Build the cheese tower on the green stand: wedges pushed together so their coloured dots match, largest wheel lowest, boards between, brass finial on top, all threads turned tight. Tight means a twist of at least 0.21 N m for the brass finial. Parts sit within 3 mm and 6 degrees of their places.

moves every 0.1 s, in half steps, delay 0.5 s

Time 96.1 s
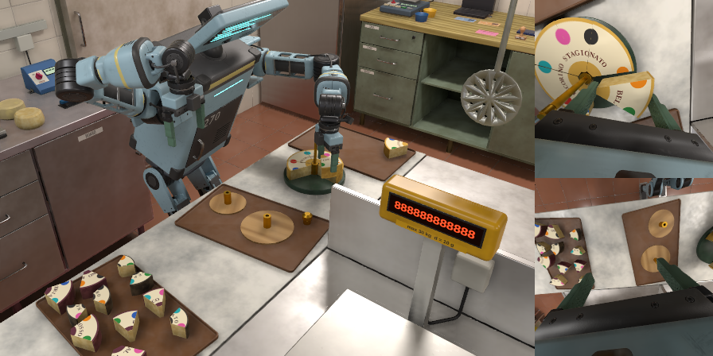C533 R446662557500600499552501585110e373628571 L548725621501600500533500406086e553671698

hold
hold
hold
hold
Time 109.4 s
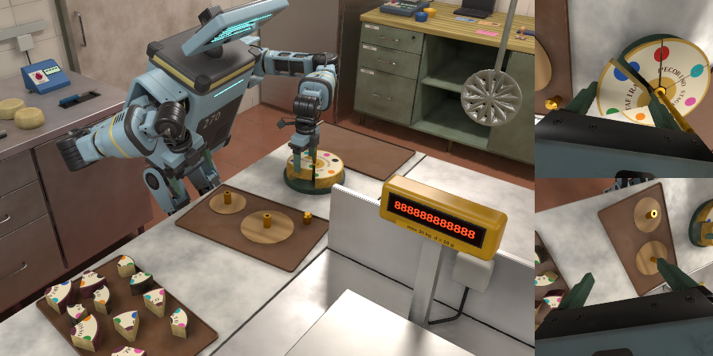C533 R452693552516595525565471570110e377674553 L531726624501600500555499584086e552668698

R540498521487492505500e549484488
R537496518487492505500e547482491
R533494517487494505500e544478494
R528492514487494505500e540472497
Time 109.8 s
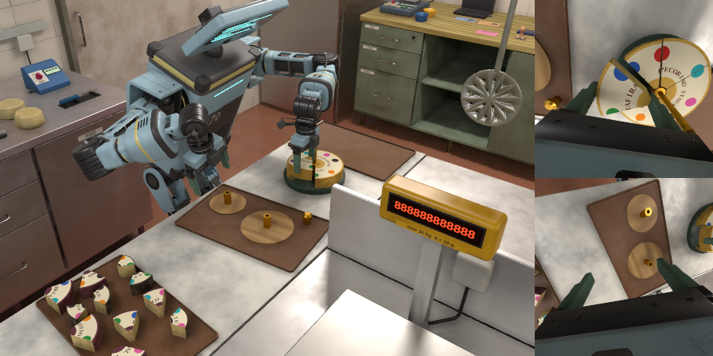C533 R463696557511597523560475576110e389674548 L531727624501600500555499584086e552668698

R524494513487494505500e534474498
R519492510488496503500e527476500
R516492506488498503500e525482500
R512492505490498502500e521482501
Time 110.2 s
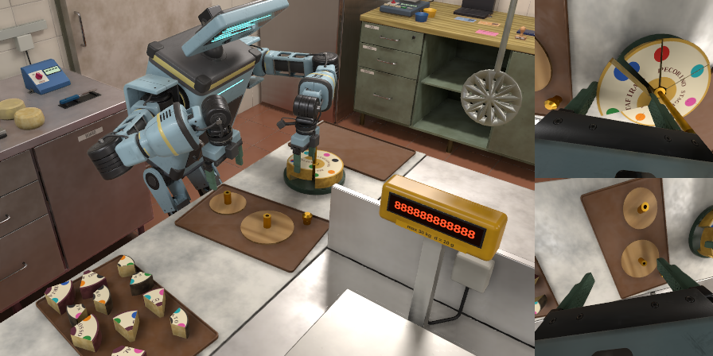C533 R472695561505599515556485582110e400670546 L531726624501600500555499584086e552668698

R509496504492498502500e513484501
R507498502
R502498501498500500500
hold
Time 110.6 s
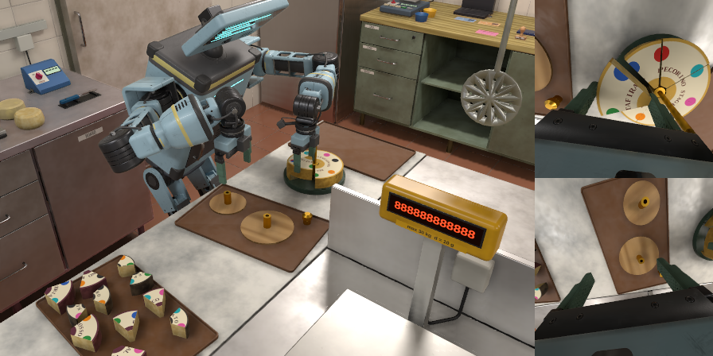C533 R477694563502600505554495584110e406665546 L531727624501600500555499584086e552668698

hold
R500502500 L500500500
R504508501 L500510500498498500500
R509518502500500500460 L502522500
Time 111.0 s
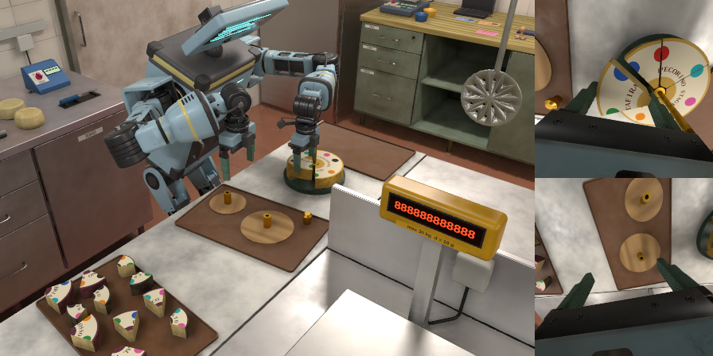C533 R479693564500600501553499585110e409663546 L531727624501600500555499584086e552668698

R522544505500500500460 L502536500
R534570506500500500460 L502542500
R543592508500500500460 L500540500e500516498
R547602509500500500467 L500528500e500508498
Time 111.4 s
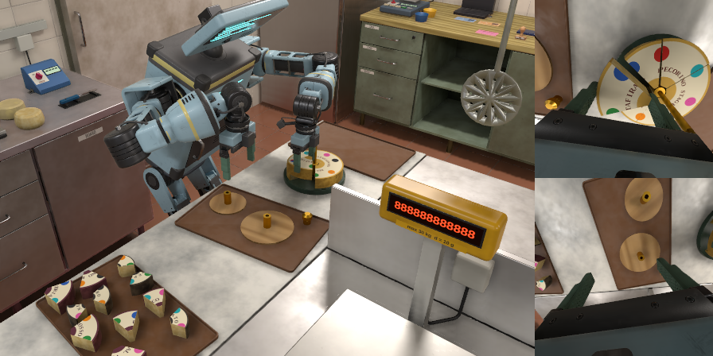C533 R479693564500600500553500585110e409663546 L531727624501600500554500584086e553669698

R547604509 L500514500
R545600510e542530502 L500508500500498500510
R539586509e533524502 L500502500500498500509
R530568507 L500500500502500500500
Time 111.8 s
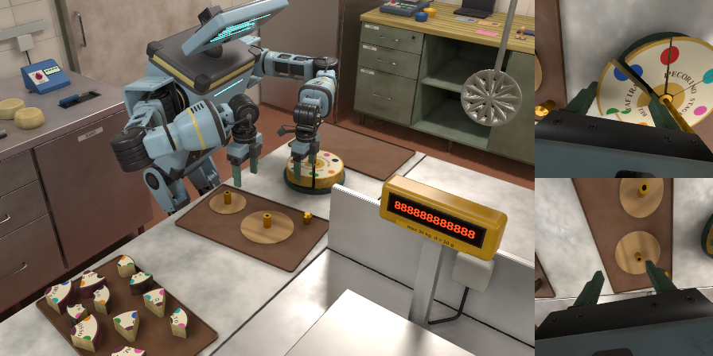C533 R486707565500600500553500585059e414668545 L531736624501600500554500584086e553673698

R519544504 L500492502507500496500
R510518500 L500482500514500490500
R502506500 L499482502520500487500
R500502500 L500484502518500488500
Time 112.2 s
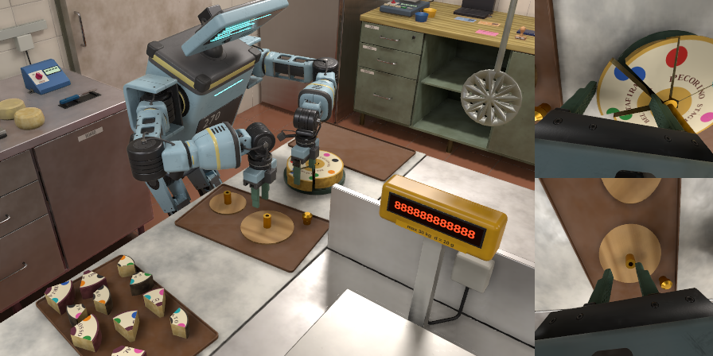C533 R496728567500600500553500585041e422674546 L531738624501600499553500585095e553674698

L506492509511500493500
L510498516504500499487
R500500502 L510502516
L509502512
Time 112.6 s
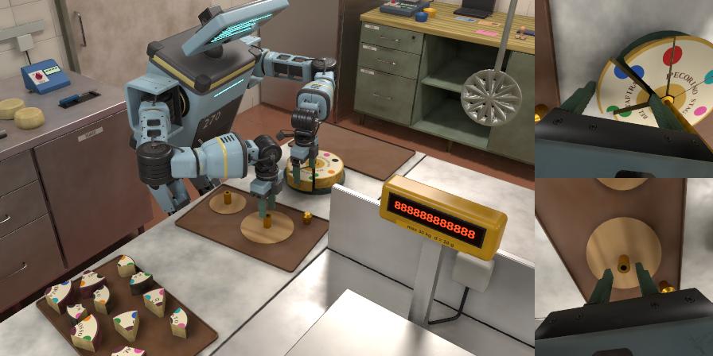C533 R498734568500600500553500585041e425677546 L531735624507599509553489584095e550671693

L504502509
L504502507
L502500501
L499496496
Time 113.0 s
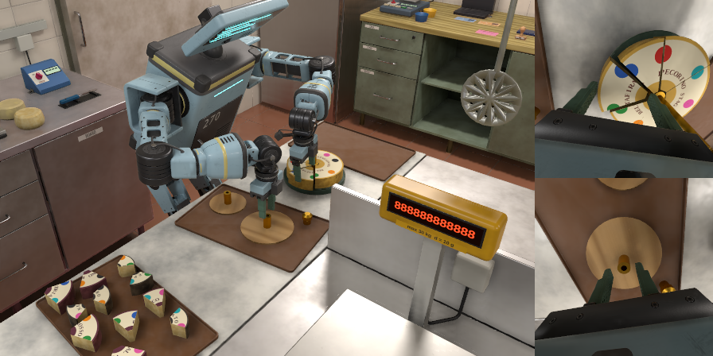C533 R498735568500600500553500585041e425677546 L533734626509599513553484583082e550670693

L497492495
L496486501
L491468521e506472515
L484450545498500500500e515460536
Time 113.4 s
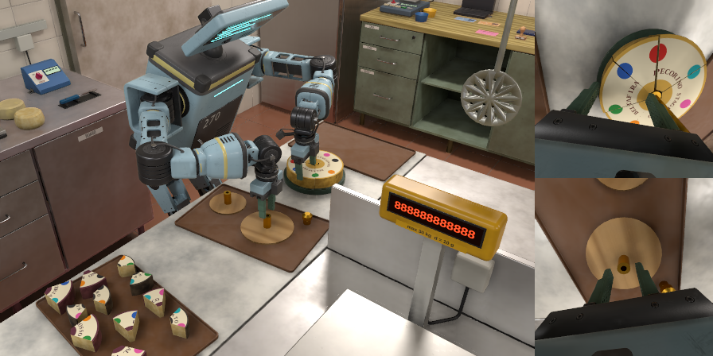C533 R498735568500600500553500585041e425677546 L533735628509599513553484583082e550670694

L473436576495500503500e529462569
L470432608495500503500e535466596
L475428619493500506500e534466615
L486430614491500506500e524468620
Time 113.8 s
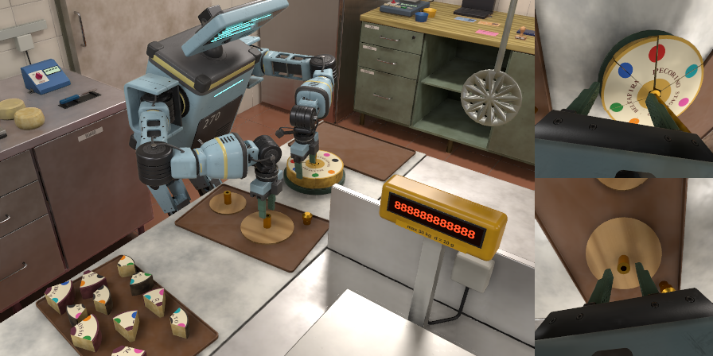C533 R498735568500600500553500585041e425677546 L532731629509599514553483583082e551668695

L500432611492500508500e516474626
L513434608492500508500
L528446602493500506500
L542460599495500505500
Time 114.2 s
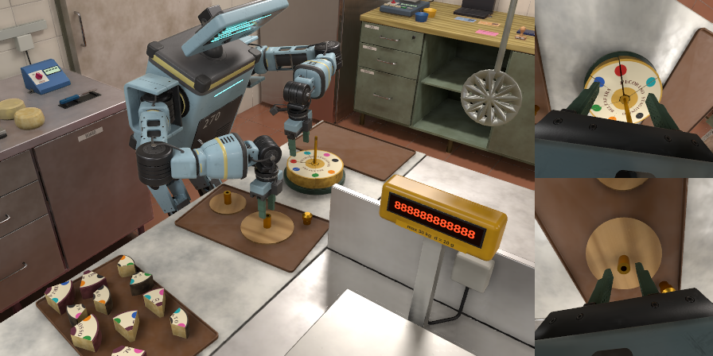C533 R498734568500600500553500585041e425677546 L527716649507599508553489584082e557659714

L557476591
L570488586499500502500
L585498579e472524597
L593500572e470518581
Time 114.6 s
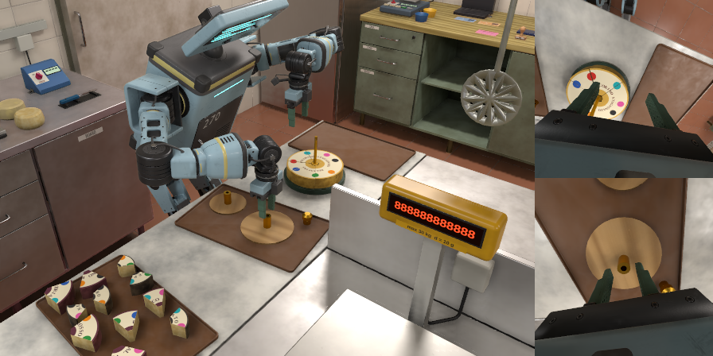C533 R498734568500600500553500585041e425677546 L528704669503600502554497584082e559656735

L590500559
L579502545
L554500526
L528500512
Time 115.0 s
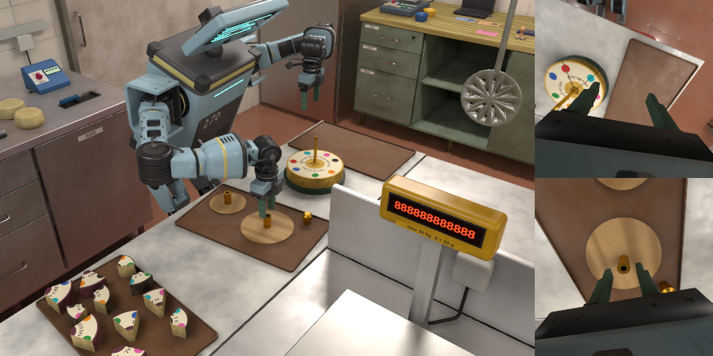C533 R498734568500600500553500585041e425677546 L544700691501600499554500584082e554661766

hold
L502500500
hold
hold
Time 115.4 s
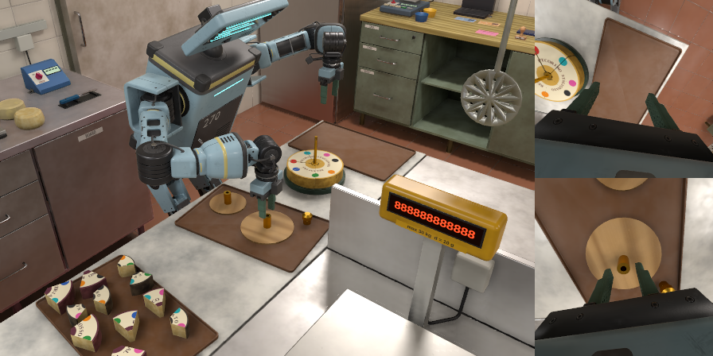C533 R498735568500600500553500585041e425677546 L560700701500600500554500584082e550664776

R500512498
R500524498
R498530499
R500526500
R500518500
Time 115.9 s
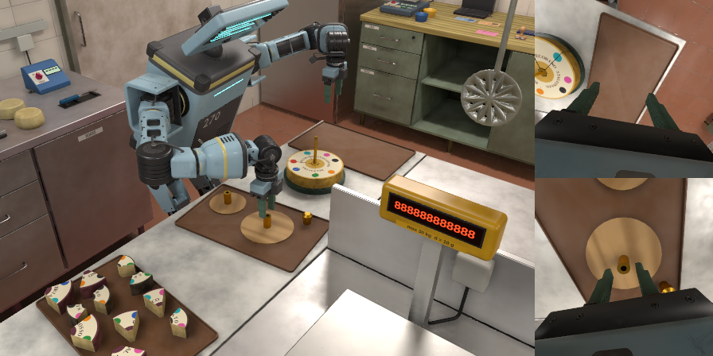C533 R498735568500600500553500585041e425677546 L562700701501600500554500584082e550664776

R500508500500500498473
hold
hold
hold
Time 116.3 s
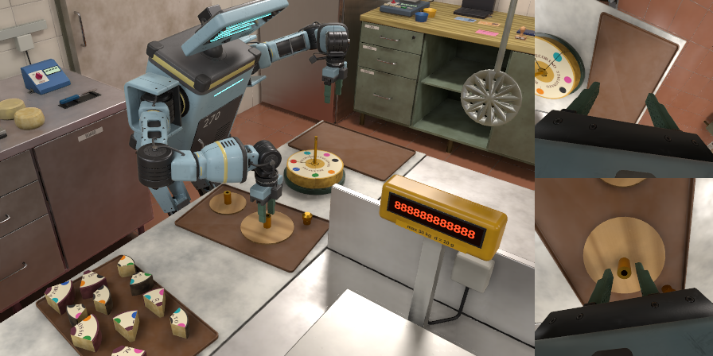C533 R498740567500600500553500585041e425679546 L562700701501600500554500584082e550664776

hold
R500492500
R500480500
R502450500
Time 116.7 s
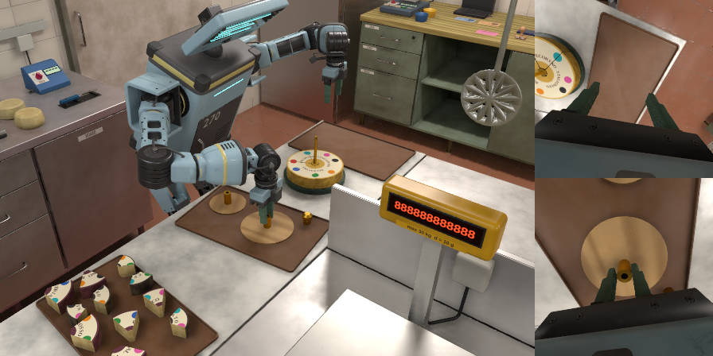C533 R498741567501600500553500585024e425679546 L562700701501600500554500584082e550664776

R500424502
R504402507500502500500e506458501
R510396516500508502500e517452504
R528394539498524500500e544450512
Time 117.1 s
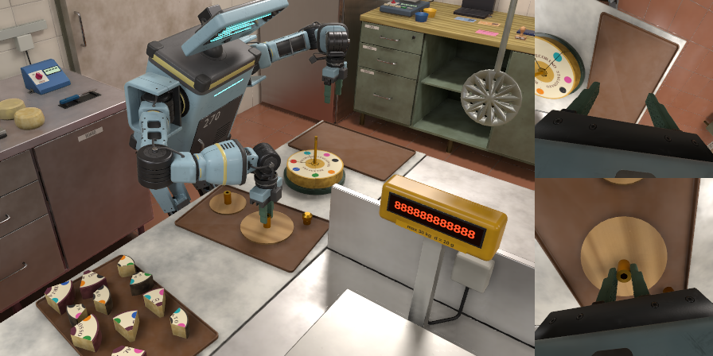C533 R498739567501600500553500585024e425679546 L562700701501600500554500584082e550664776

R544394564498538500500
R557404585500550500500
R566418595502556500500
R567444599500558500500e594456550
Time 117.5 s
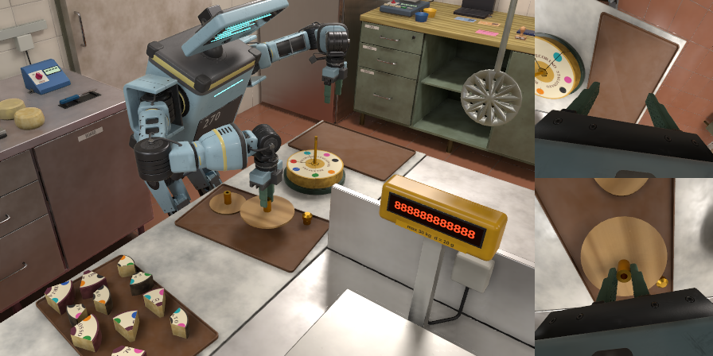C533 R499720569500600500555500583024e426671546 L561700701501600500554500584082e551664776

R564466598500558498500e587458555
R564484598500558498500e582470559
R566494597500558498500e581478565
R566504595500556500500e576486568
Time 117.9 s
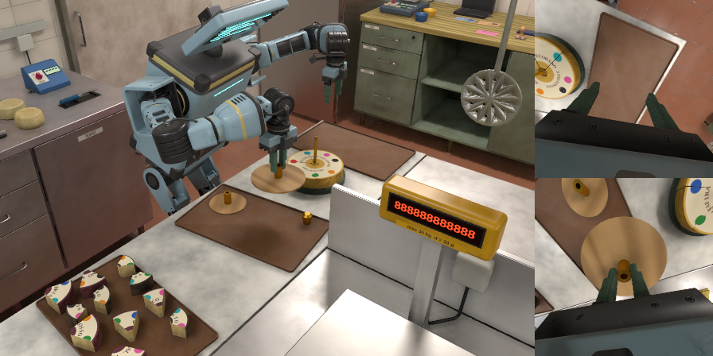C533 R511700586500600500581500559024e444660553 L562700701501600500554500584082e550664776

R563504592501548498500e571488572
R554508580501534498500
R542512564500522498500
R526510539
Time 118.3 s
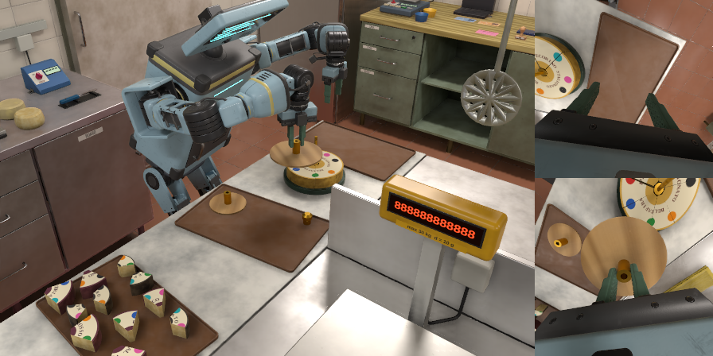C533 R525695607500600499598501519024e463653566 L562700701501600500554500584082e551664776

R512506518500504500500
hold
R500500500
R500498500
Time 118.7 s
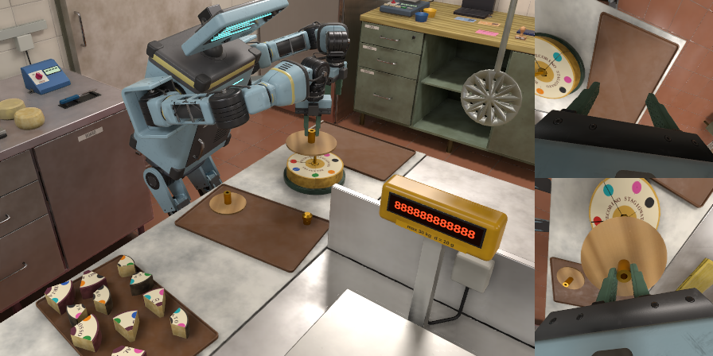C533 R537697624500600500600500492024e476652580 L562700701501600500554500584082e550664776

hold
hold
hold
hold
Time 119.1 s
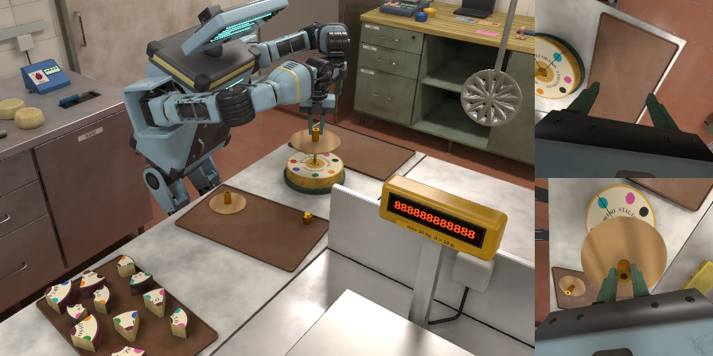C533 R539698627500600500600500490024e478653582 L562700701501600500554500584082e550664776

R499500506
R502500516
R504502534
R505504548
R506506552
R505506546500500498500
R503502530
R501500514
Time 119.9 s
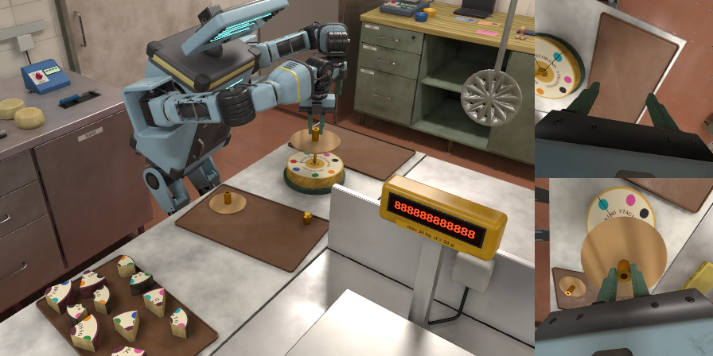C533 R539698629500600500600500490024e479653584 L562700701501600500554500584082e550664776

R501502504
R500508502
R500508500e498496499
R500508500
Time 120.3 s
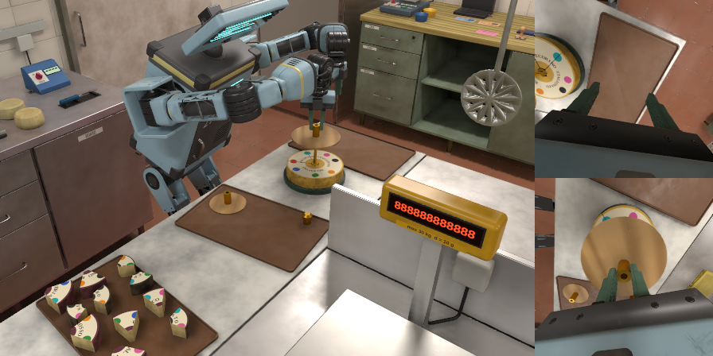C533 R540700640500600499600500490024e483653590 L562700701501600500554500584082e550664776

R498504500
R498502500
hold
hold
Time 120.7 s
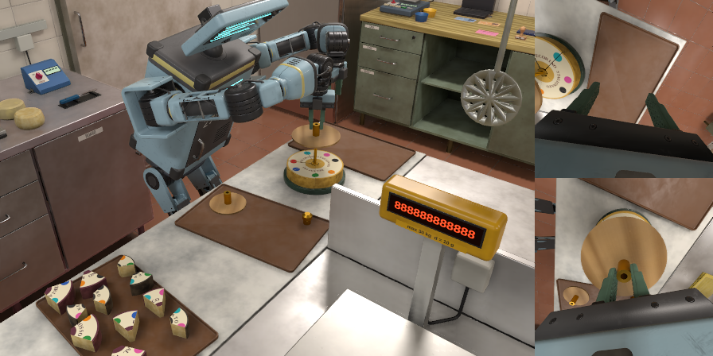C533 R540701641500600500600500490024e483653591 L562700701501600500554500584082e550664776

hold
R498504500
R498512500
R498528500
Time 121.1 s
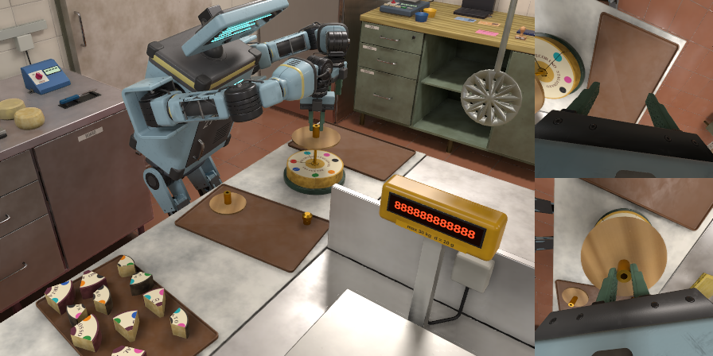C533 R540702641501600499600499490024e483653590 L562700701501600500554500584082e551664776

R498544500
R498554500
R498560500
R498560500
R499558502
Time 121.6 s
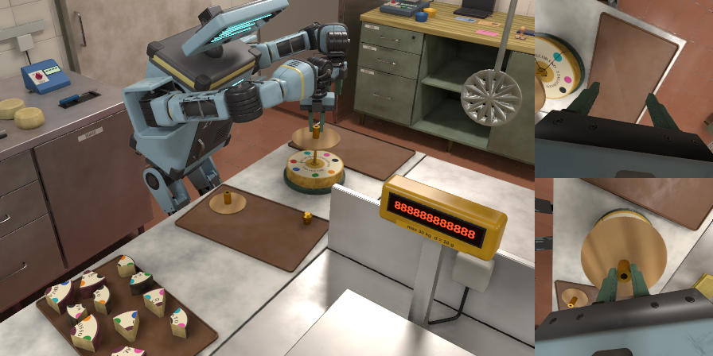C533 R540704641501600499600499490024e483655590 L562700701501600500554500584082e551664776

R499550502
R498540500e502516500
R498526500e500508498
R499512502e500504500
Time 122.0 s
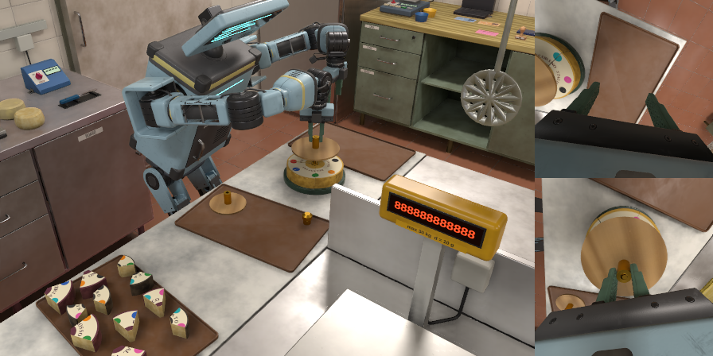C533 R541716640501600499600499490024e484662589 L562700701501600500554500584082e551664776

Re500504500
R499502502502498500521
hold
R498502500500500500500
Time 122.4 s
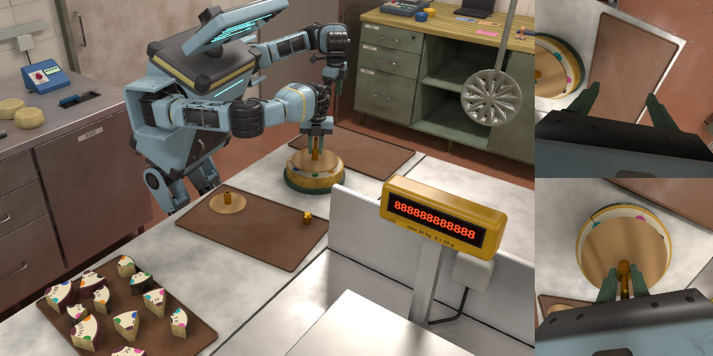C533 R541725640500600499599500490024e485666589 L562700701501600500554500584082e551664776

hold
hold
hold
R494488493500502500500 L506500507
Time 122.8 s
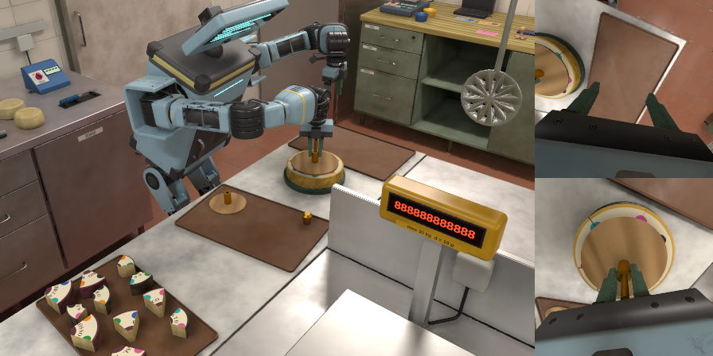C533 R540727641501600500600499491032e485667588 L562700701501600500554500584082e550664776

R485476481500504500534 L516500515
R468464454500508500500 L534498529
R450460430500512502500e449470432 L549498544
R440470413500516502500 L552500547
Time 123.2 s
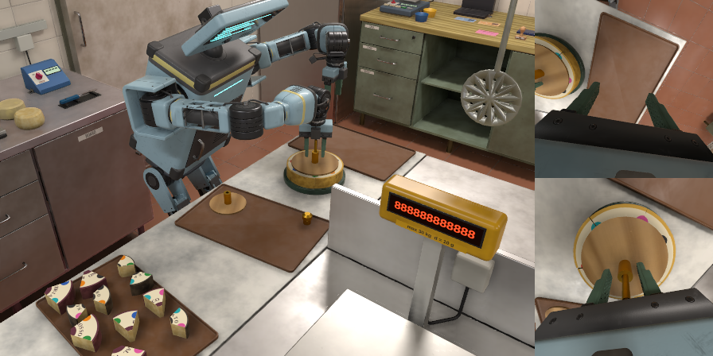C533 R540727641501600500600499490045e485667588 L562700701501600500554500584082e550664776

R433486407500518500500 L545500543
R429496402500520500500 L531500528
R429500400500520502500e411496427 L516500515
R431500399500518502500 L505500505
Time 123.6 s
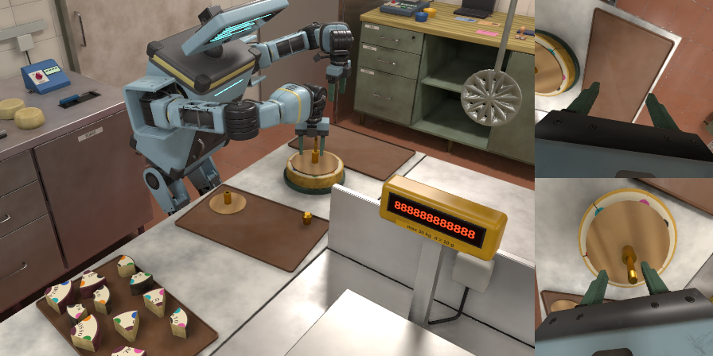C533 R534720631501600500599499485073e478662579 L569699707500600500554500584082e548666780

R432498403500518500500
R429500402500518500500
R431500401500518502500
R431500401500520502500e395504465
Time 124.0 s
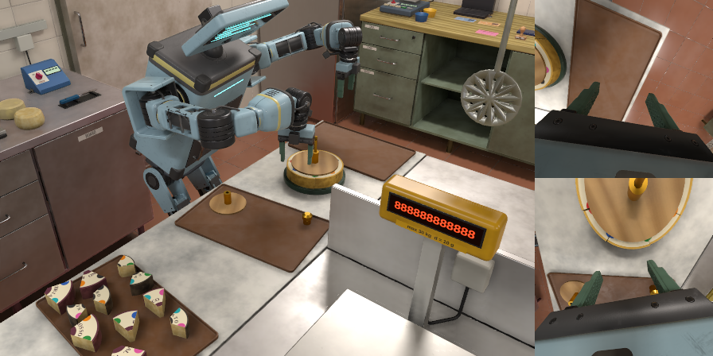C533 R519719611501600500596499471079e460661562 L576700714500600500554500584082e547667783

R431500401498520500500
R431500401498518500500
R429500402500518500500
R429500402500518502500
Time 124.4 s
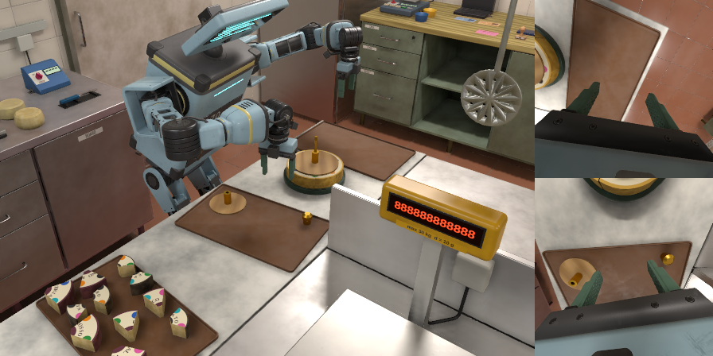C533 R504718589501600500591499458079e438663550 L576700714500600500554500584082e547667783

R431500401500518502500
R431500401498520500500
R431500401498520500500e426508509
R429500402500518500500
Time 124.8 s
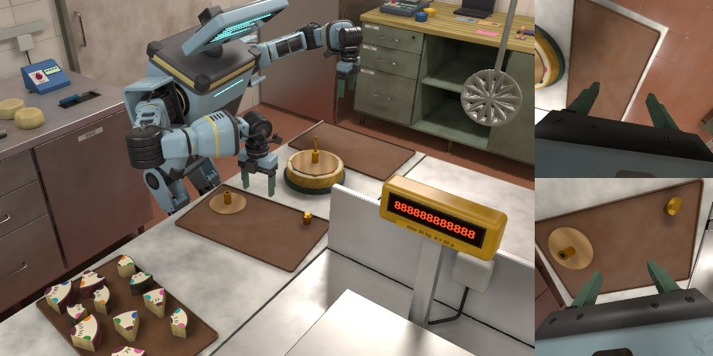C533 R488718568501600500584499445079e415666546 L576700714500600500554500584082e547667783

R431498401500518500500
R431500401498518500500
R431500401498518500500
R430508404500518502500
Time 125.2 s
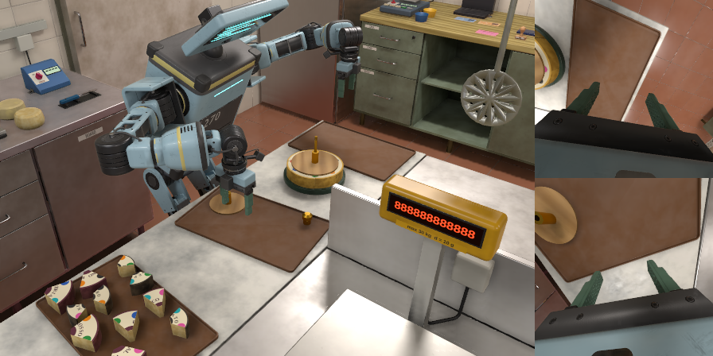C533 R475719550501600500576499435079e400669546 L576700714500600500554500584082e547667783

R432516403498520500500
R431532401498520500500
R431544401498518500500
R432552403498516500500
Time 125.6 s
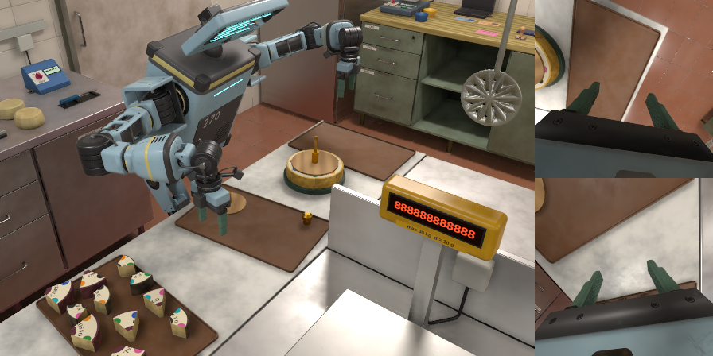C533 R458718526501600500565499424079e385672549 L576700714500600500554500584082e547667783

R435552407500514500500
R444544419500512500500
R458536436e524498490
R474522461498502500500
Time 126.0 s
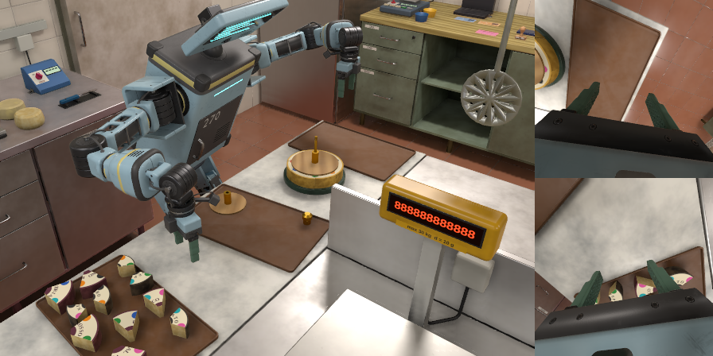C533 R444723507501600500555500417079e382673551 L576700714500600500554500584082e547667783

R489508480
R498504492
hold
hold
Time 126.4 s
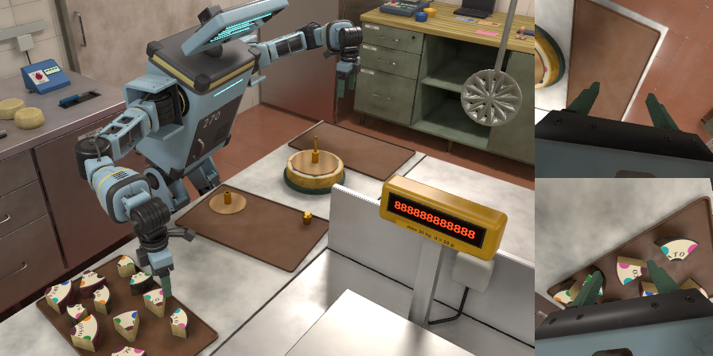C533 R431733488501600501546500411079e384675550 L576699714501600500554500584082e547667783

hold
hold
hold
hold
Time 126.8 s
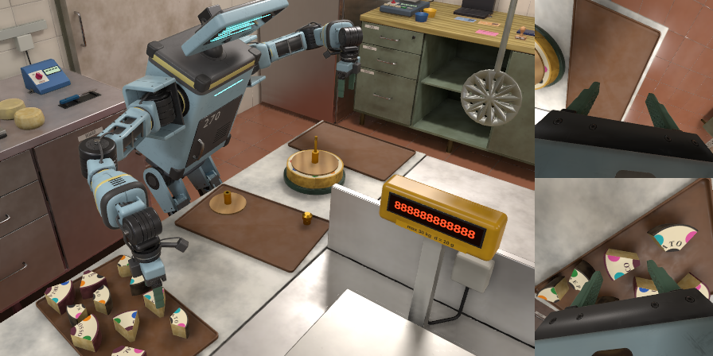C533 R428736484501600500546500411079e387675549 L576699714501600500554500584082e547667783

R500512502500502500500
R501524506
R501528506
R500526502500502500500
R500518500
R500508500500500500481
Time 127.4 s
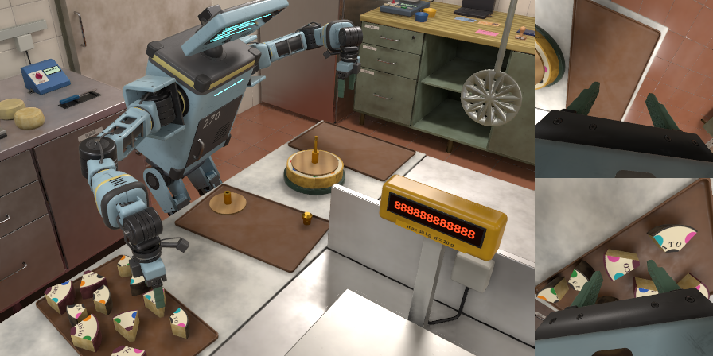C533 R428737484501600500546499411079e387675549 L576700714500600500554500584082e547667783

hold
R500502500
hold
R500500500
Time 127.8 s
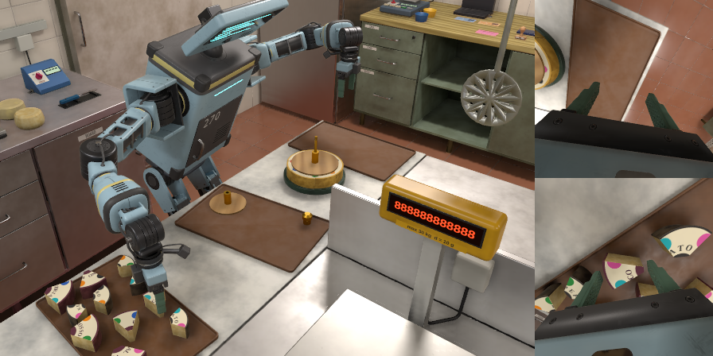C533 R428742485501600500545500411079e387676549 L576700714500600500554500584082e547667783

R500494500
R500480500
R502450501
R506422507500496500500
R521406526500480500500
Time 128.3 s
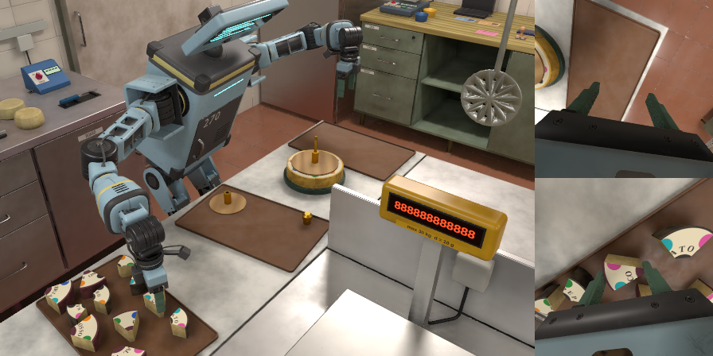C533 R428742485501600500545500411064e387676549 L576700714500600500554500584082e547667783

R540400548500464500500
R558408570500450502500
R572424588500436502500
R580450596502430501500
